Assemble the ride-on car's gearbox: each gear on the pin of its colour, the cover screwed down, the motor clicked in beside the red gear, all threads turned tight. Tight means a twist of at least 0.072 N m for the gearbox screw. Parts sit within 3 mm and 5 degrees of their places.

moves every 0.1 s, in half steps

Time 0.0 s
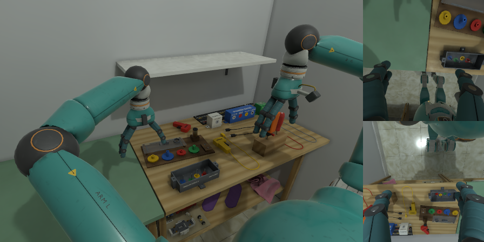C528 R572570377501600500412501452126t500425646i512574647m488574647e642537370 L469598386500600499588500548126t500575645i512426647m488426647e443552317

Rt500501500i500499500m500499500
Rt500509500i500491500m500491500 L495500488
Rt500512500i500488500m500488500 L489500473
Rt500511500i500489500m500489500 L480500452
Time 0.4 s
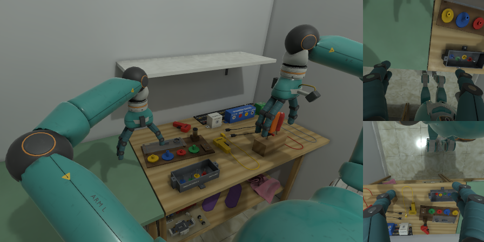C528 R572570377501600500412500452112t500435646i512564647m488564647e642537370 L467598382500600499588500548126t500575645i512426647m488426647e441552315

Rt500508499i500490499m500490499 L472500430
Rt500507500i500489500m500489500 L466500417
Rt500506500i500489500m500489500 L464500409
Rt500506500i500488500m500488500 L463500407
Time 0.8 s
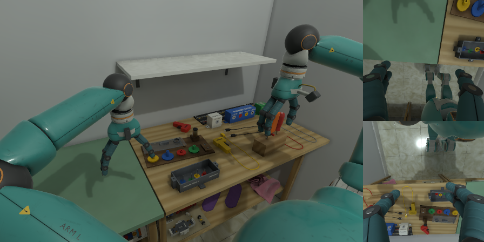C528 R572570377501600500412500452091t500443646i512551647m488551647e642537370 L460598364500600500588500548126t500575645i512426647m488426647e433554299

Rt500507500i500489500m500489500 L463500405e473514408
Rt500508500i500489500m500489500 L463500405e479516407
Rt500508500i500488500m500488500 L463498407
Rt500509500i500488500m500488500 L461500407
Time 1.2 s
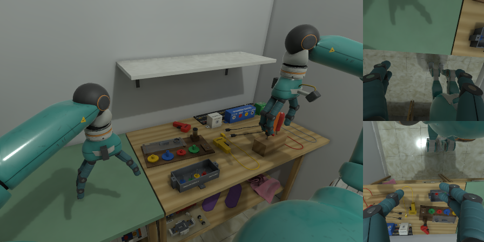C528 R572570377501600500412500452069t500452646i512538647m488538647e643537370 L452598343500600500588500548126t500575645i512426647m488426647e428559278

Rt500509500i500488500m500488500 L461500407
Rt500509500i500488500m500488500 L464500411
Rt500510500i500488500m500488500 L468500417
Rt500512500i500494500m500494500 L474500430
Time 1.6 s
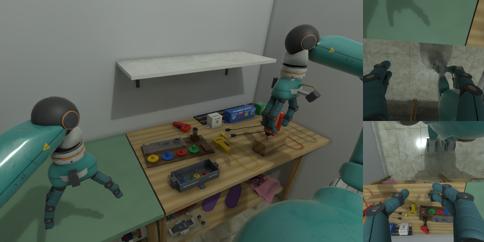C528 R572570377501600500412500452044t500463646i512524647m488524647e642537370 L445598324501600500588500548126t500575645i512426647m488426647e427567259

Rt500512500i500495500m500495500 L479500450
Rt500513500 L487500471
Rt500505499i500494499m500494499
Rt500515495i500487496m500487496
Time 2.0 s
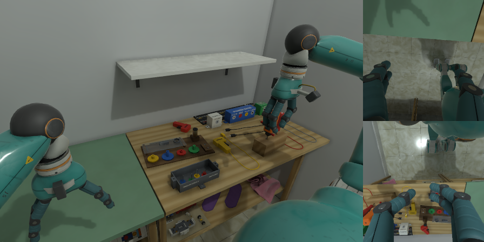C528 R572570377501600500412500452028t500475646i512520647m488520647e642537370 L443598319501600500588500548126t500575645i512426647m488426647e428571253

Rt500505499i500497499m500497499
Rt500501501i500504501m500504501
B505503499
L500500500 B516509498
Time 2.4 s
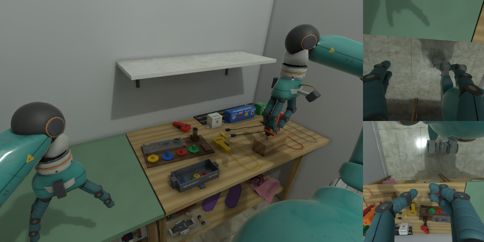C528 R572570377500600500412500452024t500479645i512520647m488520647e642537370 L442597319500600499588500548126t500575645i512426647m488426647e427570253

B529517496
B540522495
B544524494
B539522495
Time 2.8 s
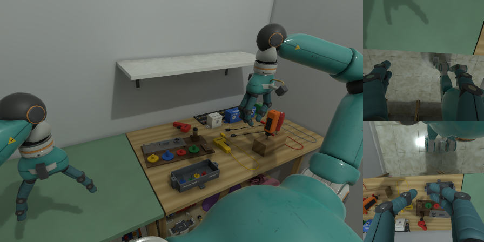C528 R556570388501600500411501454025t500479646i512521647m488521647e628537378 L425598332501600499588500547126t500575645i512426647m488426647e412570265

B528516496
B513508498
hold
hold
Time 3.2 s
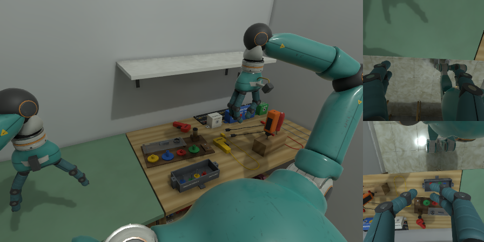C528 R551570391501600500411501454025t500479646i512521647m488521647e621537383 L420598336501600499589500546126t500575645i512426647m488426647e404570270

hold
hold
hold
hold
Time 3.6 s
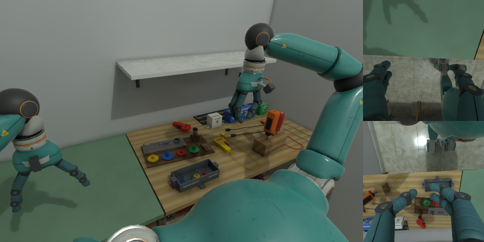C528 R552570391501600500411501454025t500479646i512521647m488521647e622537382 L421598336501600499589500546126t500575645i512426647m488426647e405570270

hold
hold
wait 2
R502500504500500502500
R507500509
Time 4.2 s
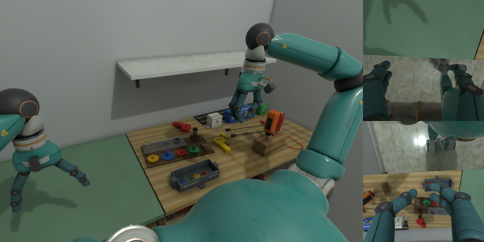C528 R552570391500600500411500454025t500479646i512521647m488521647e622537382 L421598336501600499589500546126t500575645i512426647m488426647e404570270

R509500513500500504500e514506497
R512500519501500506500e518508494
R516500523501500508500e522512498
R521500528501500510500e526518500
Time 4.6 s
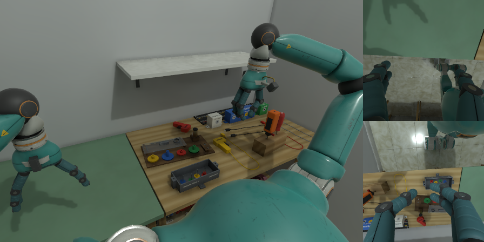C528 R555570396495600500411496454025t500479646i512521647m488521647e625539382 L421598336501600499589500546126t500575645i512426647m488426647e404570270

R523502532501500510500e530520499
R525506536501500512500e530524501
R526508538501498512500e532528503
R528512542501496514500e533532507
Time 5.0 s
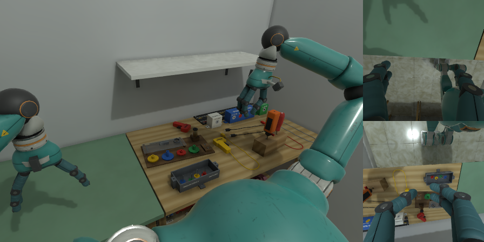C528 R560572404486599500412488453025t500479646i512521647m488521647e632544382 L421598336501600499589500546126t500575645i512426647m488426647e404571270

R528514544499494514500e533536509
R528520546499494514500e531540511
R524526546499492514500e528544516
R518532547499488514500e526548520
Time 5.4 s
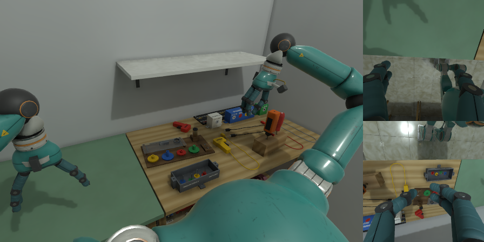C528 R565576412476597498416479449025t500478646i512521647m488521647e639553385 L421598336501600499589500546126t500575645i512426647m488426647e405570270

R514536547499486514500e522552524
R508542545499484514500e516552527
R498546544499482514500e511552531
R490550541501478512500e503550536
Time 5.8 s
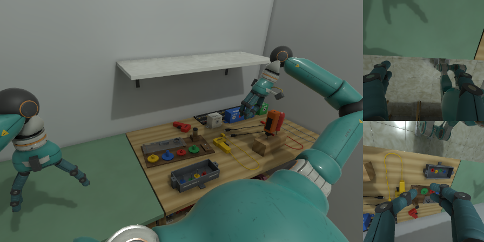C528 R566586423465593493428468439025t500478646i512521647m488521647e643565391 L421597336501600499589500546126t500575645i512426647m488426647e405570270

R479554536501474510500e494550539
R469556531501472510500e486548543
R460558528501470508500e478544546
R452556522505468506500e470536547
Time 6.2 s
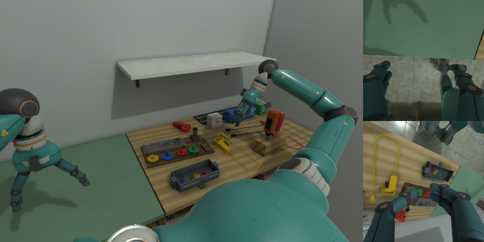C528 R559598429461591485446464424025t500478646i512521647m488521647e640575401 L421598336500600499589500546126t500575645i512426647m488426647e405570270

R443554515506466503500e466530545
R438554508506464501500e458524546
R436550504508462501500e454520544
R436546500510460499500e452510541
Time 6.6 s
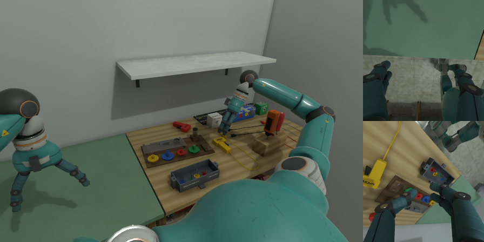C528 R545609431465591479470468410025t500478646i512521647m488521647e631581411 L421598336500600499589500546126t500575645i512426647m488426647e404571270

R435544494512460497500e443500539
R435540490512462497500e443496535
R439538490514462495500e441490532
R445534489513462493500e444482525
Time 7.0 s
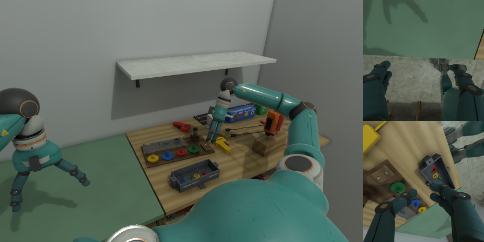C528 R532618429474594479497477403025t500478646i512521647m488521647e618580419 L421598336500600499589500546126t500575645i512426647m488426647e404570270

R451530488515464493500e446480521
R455526488515466493500e445476517
R461524490515468491500e447472513
R467522493515470491500e451472509
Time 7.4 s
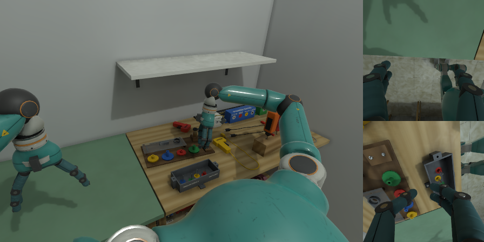C528 R523624426486598484521487403025t500478646i512521647m488521647e606575423 L421598336500600499589500546126t500575645i512426647m488426647e404570270

R472516497515474491500e454474506
R476514498515476491500e458476504
R480512498515478491500e464476501
R484510499513482493500e468476499
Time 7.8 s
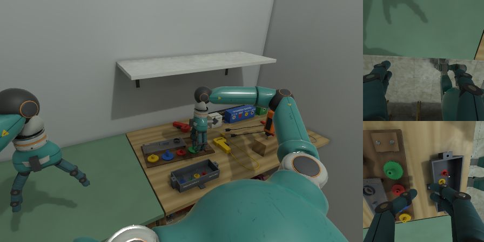C528 R519627426495600493538496407025t500478646i512521647m488521647e597570424 L421598336500600499589500546126t500575645i512426647m488426647e404571270

R488506501511486493500e474480498
R492504503509488493500e478482498
R494504503506490495500e484486497
R494502501504492498500
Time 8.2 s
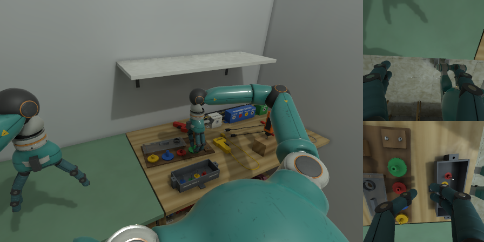C528 R517628427499600499546499411025t500478646i512521647m488521647e592565423 L421598336501600499589500546126t500575645i512426647m488426647e405570270

R498502500504496498500
hold
R500500500
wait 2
R484504505t500502499i500498499m500498499
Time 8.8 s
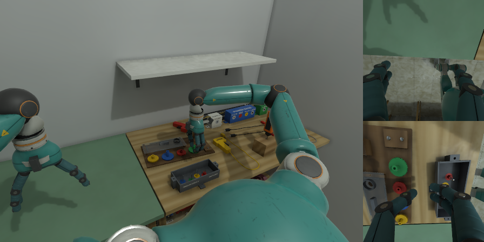C528 R517628427500600500547500412025t500478646i512521647m488521647e591565423 L421598336501600499589500546126t500575645i512426647m488426647e404570270

R467506511t500506498i500495499m500495499
R449510517t500503499i500498499m500498499
R436512522t500506498i500495499m500495499
R424516525t500498501i500501500m500501500
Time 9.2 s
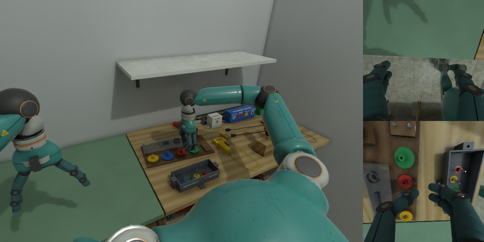C528 R509630430500600500547500412018t500482644i512518646m488518646e581567425 L421598336500600499589500546126t500575645i512426647m488426647e404570270

R418516526498500502500i500502501m500502501e417510498
R422516523
R432512522t500498501
R449510517
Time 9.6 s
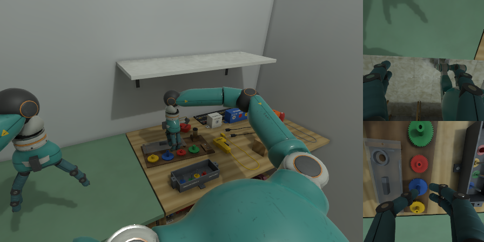C528 R492633435500600499547499412021t500481645i512519647m488519647e563570423 L421598336500600499589500546126t500575645i512426647m488426647e405570270

R463506511
R480504506
hold
hold
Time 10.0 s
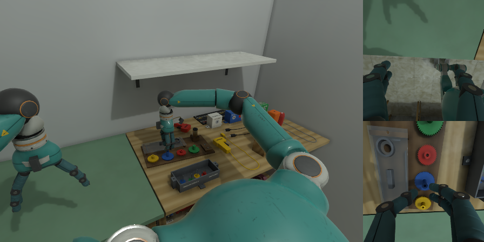C528 R485635437500600500547500412022t500480646i512519647m488519647e558571422 L421598336500600499589500546126t500575645i512426647m488426647e405570270

hold
R502518502
R502536504
R502542504500500498500
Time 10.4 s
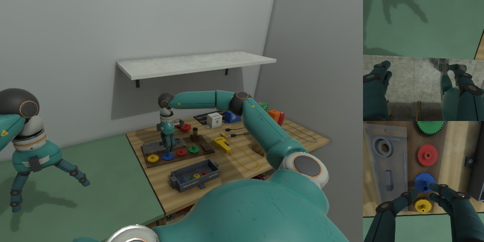C528 R485638438500600500547500412022t500480646i512519647m488519647e558573423 L421598336501600499589500546126t500575645i512426647m488426647e405570270

R502536502
R500522500
hold
hold
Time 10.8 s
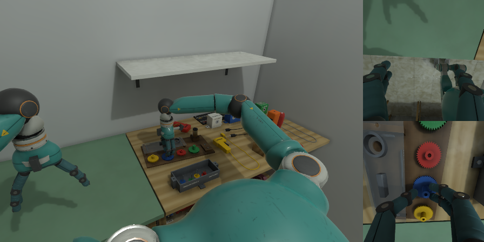C528 R486643438500600500547500412022t500480646i512519647m488519647e558576423 L421598336501600499589500546126t500575645i512426647m488426647e405570270

Rt500505500i500496500m500496500
Ri500495500m500495500
Rt500505500i500495500m500495500
Rt500505500i500495500m500495500
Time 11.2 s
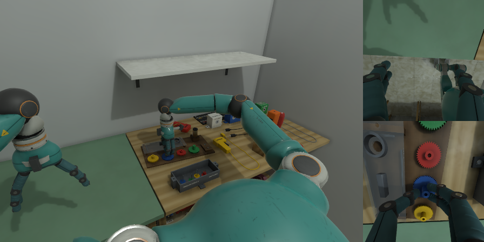C528 R486643438500600500547500412012t500485646i512515647m488515647e558576423 L421598336501600499589500546126t500575645i512426647m488426647e405570270

Rt500505500i500495500m500495500
Rt500505500i500495500m500495500
Rt500505500i500500499m500499500
Rt500503499i500497499m500498499
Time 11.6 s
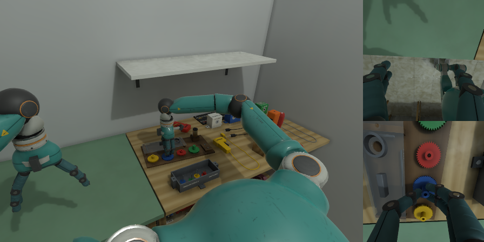C528 R486643438500600500547500412006t500489646i512512647m488512647e558576423 L421598336501600499589500546126t500575645i512426647m488426647e405570270

Rt500507496i500493497m500494497
Rt500511494i500489496m500489496
R500498500t500512494i500489496m500489496
R502482500m500489496
